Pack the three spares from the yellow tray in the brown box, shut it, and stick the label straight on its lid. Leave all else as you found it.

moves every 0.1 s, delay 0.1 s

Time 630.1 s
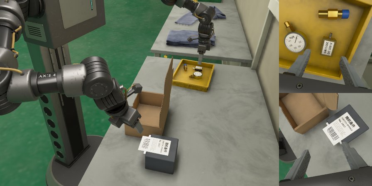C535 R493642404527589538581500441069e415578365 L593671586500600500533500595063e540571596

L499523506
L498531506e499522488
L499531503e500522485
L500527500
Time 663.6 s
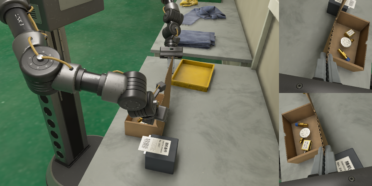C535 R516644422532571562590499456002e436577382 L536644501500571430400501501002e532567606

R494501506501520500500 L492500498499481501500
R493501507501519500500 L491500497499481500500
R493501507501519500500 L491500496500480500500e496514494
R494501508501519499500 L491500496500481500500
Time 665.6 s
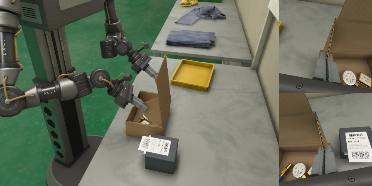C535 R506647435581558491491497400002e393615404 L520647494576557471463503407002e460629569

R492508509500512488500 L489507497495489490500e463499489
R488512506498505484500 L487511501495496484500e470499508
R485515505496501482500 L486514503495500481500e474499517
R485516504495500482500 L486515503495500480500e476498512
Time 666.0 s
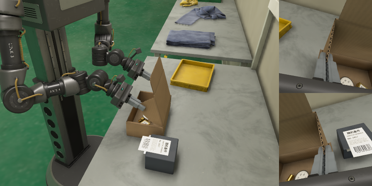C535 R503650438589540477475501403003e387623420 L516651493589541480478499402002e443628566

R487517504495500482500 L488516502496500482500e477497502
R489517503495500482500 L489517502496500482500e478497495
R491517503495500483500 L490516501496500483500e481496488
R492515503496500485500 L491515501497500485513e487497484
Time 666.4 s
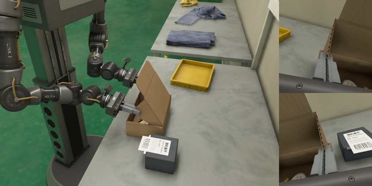C535 R499656439595518476475501403003e384624425 L512656493596518478478499402002e437628566

R494510502498500491500 L493510500498500491500e493498487
R496505502 Le497499494
hold
L498500501
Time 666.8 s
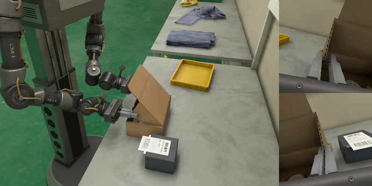C535 R497660440597502475475501403002e384626430 L510660494597503478478499403015e433627561

L485499505501502500500
L473497510502506500500
L472490519504512500500
L483482528505516500485
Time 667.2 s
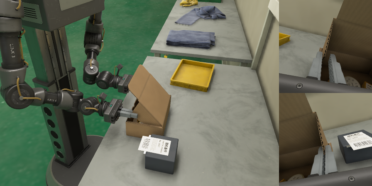C535 R497660440597502475475501403002e384626430 L505660495597504475475500403015e431627566

L495474533506520500500
L504469530505521500500
L507462517504522499500
L506457501503521499500
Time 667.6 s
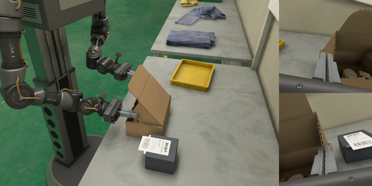C535 R497660440597503475475501403002e384626430 L501649508586508450449507414000e443622603

L504455487503521501500e550485536
L502457479504521503500e551486524
L501461476506520505500e549488514
L500466476507519507500
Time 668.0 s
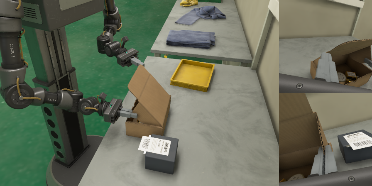C535 R497660440597503475475501403002e384626430 L503634504571512430429509430000e457618613

L497474474509517509500
L495484472511515510500
L492494471513514510500
L491501472514513510500
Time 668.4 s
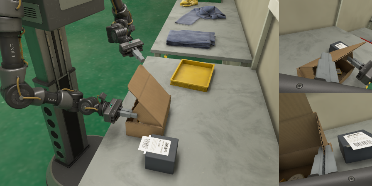C535 R497660440597503475475501403002e384626430 L502623493550528418414507449000e474615612

L491505474515512510500
L492506477515511510500
L494506483514508508500
L496505488512505506500e567465469
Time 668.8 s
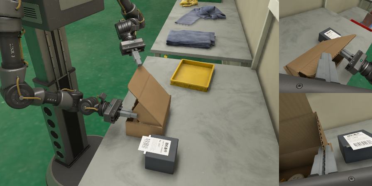C535 R497660440597503475475501403002e384626430 L498624483532549419406503465000e494612601

L494503489510505506500e567457464
L495505493509504505500e560456464
L493510499506502503500e522485482
L487515502e480519503
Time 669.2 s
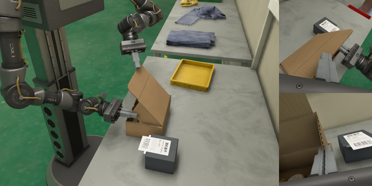C535 R497660440597502475475501403002e384626431 L497626479523563426404501472000e519597588

L484519503501498501500e446544514
R500500501 L486520502500495501500e427550515
L489523502500494500500e419548512
L494525502500493500500e423538507
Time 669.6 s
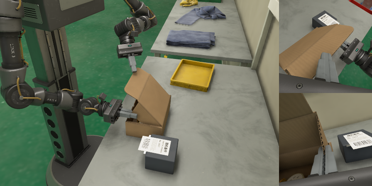C535 R497660440597502475475501403002e384626431 L491632480524564427405500468000e496614593

L499527502501493500500e436528502
L503527500501492500500e453518497
L506527499503492501500e471512492
L509526498505493502500e484508489
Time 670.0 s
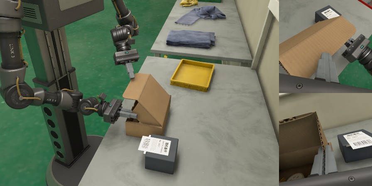C535 R497660440597503475475501403002e384626430 L490641480530565430408500461000e478622592

L512523498506493503500e493505488
L513519498505494503500
L509511499
L505506500501498500500
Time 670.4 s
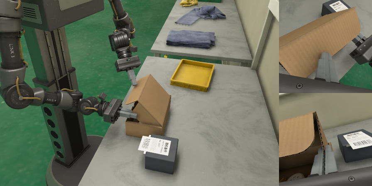C535 R497660440597503475475501403002e384626430 L494649479533570437411500454000e477623589

hold
hold
R500500501500500500512
hold
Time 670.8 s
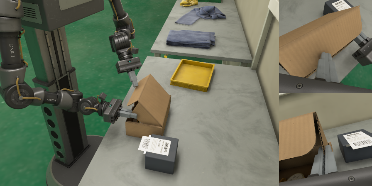C535 R497660440597503475475501403002e384626430 L494649479533570437412501453000e477623588

hold
hold
R500500500
R490501502
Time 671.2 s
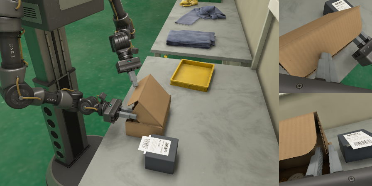C535 R497660440597503475475501403014e384626430 L494649479533570437412500453000e477623588

R475502506500500500497
R465496509496499502500
R465486509491497503500
R475474505487496505489
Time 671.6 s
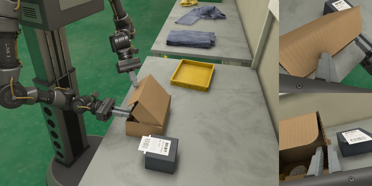C535 R485658443597504476477496403011e375624428 L494649479533570437412500453000e477623588

R487466500484495506500
R495461498483495507500e492487468
R498460497482495507500
R503461500482495507500
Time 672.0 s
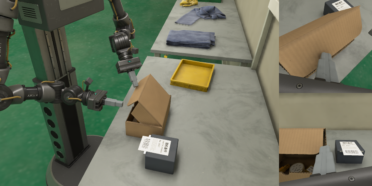C535 R481646443598508481483475405000e370620420 L494649479534570437412500453000e476623588

R510464501482494507500
R511474502487495505500 L502501500e513496499
R507487501 Le531491497
L502501500e543486494
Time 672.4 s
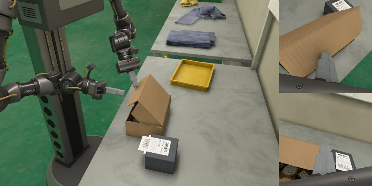C535 R484633443598512485492455411000e372617412 L494649479534570437412500453000e478623588

Le545483492
Le544481489
Le543479487
Le541478484
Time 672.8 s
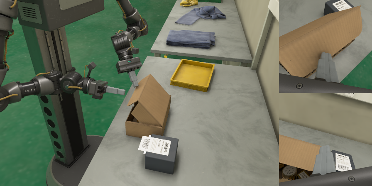C535 R484633443598512485492455411000e372617411 L495649479534570438412500453000e494617585

Le539477482
Le537476479
Le535475476
Le533474474
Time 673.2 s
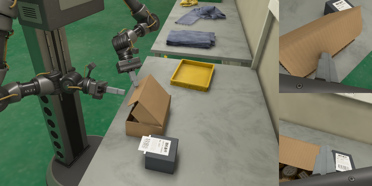C535 R484633443598512485492455411000e372617411 L495649479534571438412500453000e513606576

Le530473472
R503500500499500501500 L500501498e527473473
R516499504493498503500 L501503496502501502500e521477487
R530498508487496506500 L503507496504501503500e514484503
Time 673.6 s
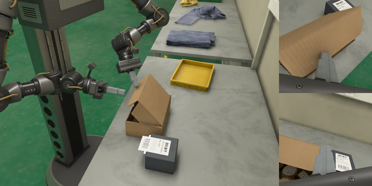C535 R485633443598513485493454411000e372617411 L495650479534571438412500453000e522598569

R537500509484495507500 L503509497506501504500e504495511
R537502509484495507500 L503510500507501504500e495505512
R531511507484495507500 L501510501507500504500e487516509
R524521504483495507500 L502511502508500504500e479523506
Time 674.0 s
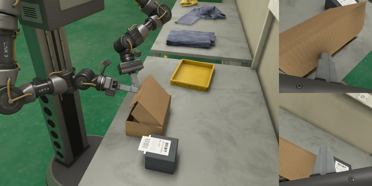C535 R499634447598518488503436423000e384619413 L496652478530577443411500454000e524595570

R509529504485494509500 L500517502509500505500e472529498
R493531505488492512500 L498525503511500506500e470528489
R483533505490491515500 L495532503510500505500
R482534504490490516500 L493532502
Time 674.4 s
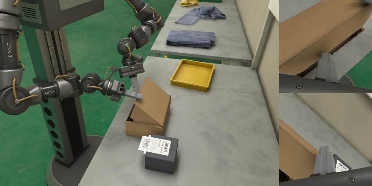C535 R500646449595531494521423440000e389619410 L495661479524586454411500454000e513606569

R486537503490491516500 L491522503
R489540502489491516500 L487508504
R492539501490491516500e510493487 L487488507500502501500
R494534500490491516500 L489473510499506501500e490508504
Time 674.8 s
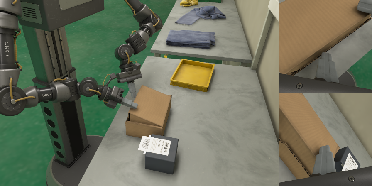C535 R495659450588547499541422453000e389617407 L491666480524587456411501454000e513606570

R496525499493493512500 L504461512499510500500e509492499
R497516499 L519458513499513499500e534469495
R499509499499499502500 L536466510500514499500e542459509
L548481505500514500500e533464527
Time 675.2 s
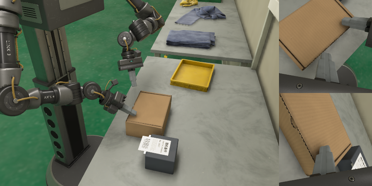C535 R494667450581558501554425463000e393615404 L496649485517585451405501469000e520599572

R499493499 L553492500500513501500
R499480497 L551495498499513500500
R499473485498498498500 L542496497498511500500
R497478468495496494515 L532498497499508500500
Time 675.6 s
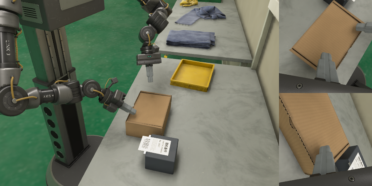C535 R494663450581558501555425464000e392614403 L513647485509585449401500484000e526592580

R495488454493494490500 L519499498499505500500
R494495448492493488526 L508499499
R494498448492492488500
R493500450492492489500e486476476
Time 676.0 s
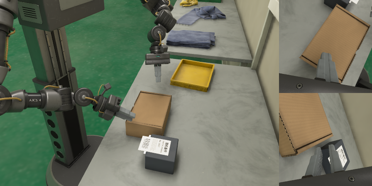C535 R492658429589546504545414477026e385604389 L520647485505585447400500490000e528589583

R494500454492493490500e490480481
R495500460493494491500e492485486
R496500468495496493500e494490491
R497500475496497495500
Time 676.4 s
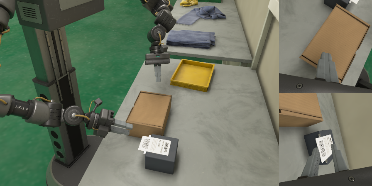C535 R490658414593536507537408488026e382598384 L520647485505585447401500490000e528589583

R498500484497498497500
R499499493499499498500 L500500500
hold
hold
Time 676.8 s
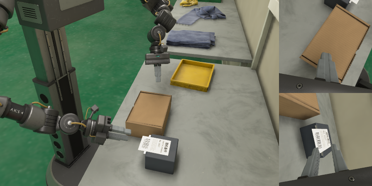C535 R490658409594532509533406492026e381596382 L520647485505585447401500490000e528589583

hold
R504510500498500494500
R509519500497500489500
R511526501496500485500
R513523501496500485500
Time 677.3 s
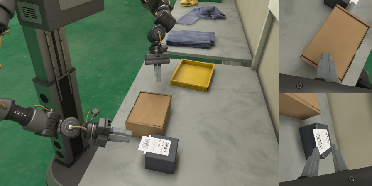C535 R492663409597523508524403494026e384604390 L520647485505585447401500490000e528589583

R517519503496500487500
R523511502497500490500
R523505502498501494500
R520502502
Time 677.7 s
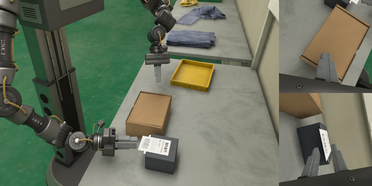C535 R498669410599508508508400498026e391612400 L520647485505585447401500490000e528589583

R513500501
hold
hold
R499500500500500501474
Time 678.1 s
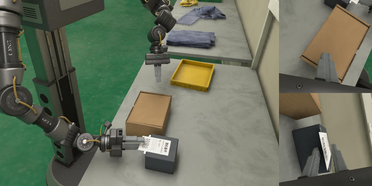C535 R504670410600506507506400499026e396615403 L520647485505585447401500490000e528589583

hold
hold
hold
hold
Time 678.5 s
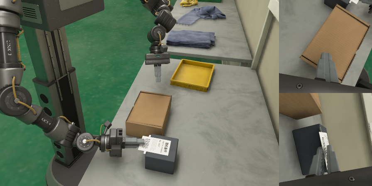C535 R504670410600507507507400499001e396614403 L520647485505585447401500490000e528589583

hold
hold
hold
R500498500
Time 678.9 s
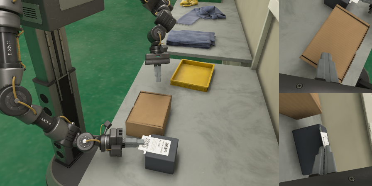C535 R504670410600507507507400499000e396614403 L520647485505585447401500490000e528589583

R498491501
R496482501
R493474502
R492469502
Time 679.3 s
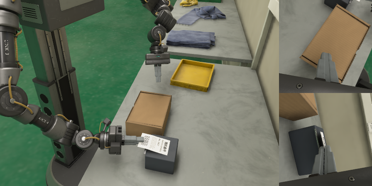C535 R502664410600507507507400499000e392611398 L520647485505585447401500490000e528589583

R493470502
R495476501
R498486501
hold
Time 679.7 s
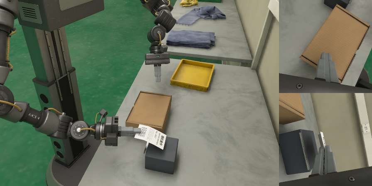C535 R500655411600507507507400499000e388607392 L520647485505585447401500490000e528589583

hold
hold
R500499516501500500500e503501502
R500498532501500501500
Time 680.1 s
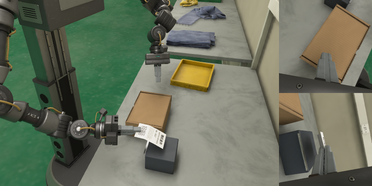C535 R500654411600507507507400499000e387606392 L520647485505585447401500490000e528589583

R501497549501500502500
R501496554500500503500
R501496559501500503500
R501496558501501503500
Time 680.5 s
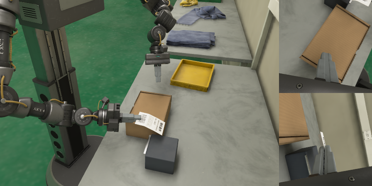C535 R500653433599510507511401498000e389611398 L520647485505585447401500490000e528589583

R501497558501501503500
R501497558501500503500
R501500558501500503500e510518534
R501506554501500503500e511518537
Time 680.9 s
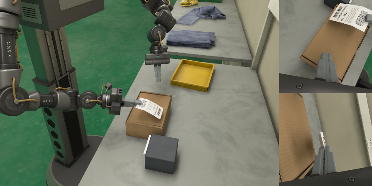C535 R500652453599514507514401496000e390617407 L520647485505585447401500490000e528589583

R501518542e509516535
R500529525e506512530
R500530511e505508521
R499525504e503505514
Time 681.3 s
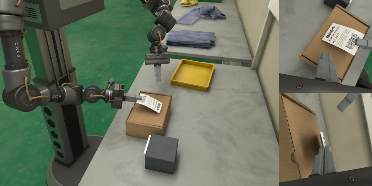C535 R501660467599516506516401496000e394623420 L520647485505585447401500490000e528589583

R499514500
hold
hold
hold
L500506488
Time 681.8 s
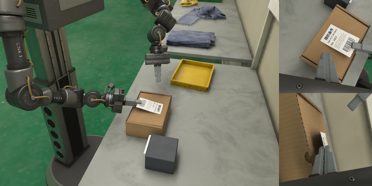C535 R500665468598516507516401496000e394624424 L520647485505585447401500490000e528589583

L500513476499500500500
L499520463498500500500
L499523459
L499525458498500499500
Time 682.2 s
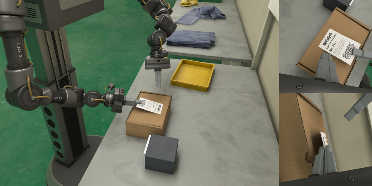C535 R500665468598516507516401496000e394624424 L520652475505584446400500490000e525594573

R500500500 L499526463498500499500
L499527475498500499500
L500526486498500500500
L501522495
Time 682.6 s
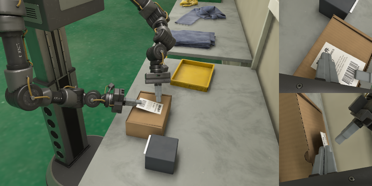C535 R500665468598516507516401496000e394624424 L520663462506583444400500491000e520600564

R500500501500500500513 L500516499
L499509500499500499500
R500500500
hold
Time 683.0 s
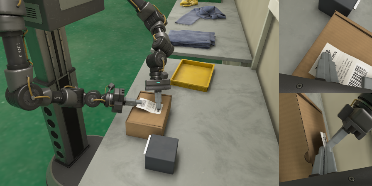C535 R500665468598516506516401496006e394624424 L520668461506582443400500490000e519601564

R498500500
R487498503
R473495505
R462490498
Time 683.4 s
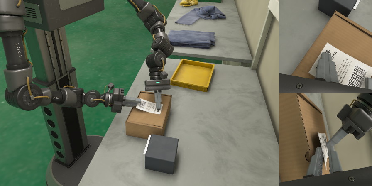C535 R499664468598516507516401496013e393624424 L520668461506582442400501490000e518601565

R461485486500501500519
R467480471
R477478460500500499540e478479460
R482477454500500499537e482475455
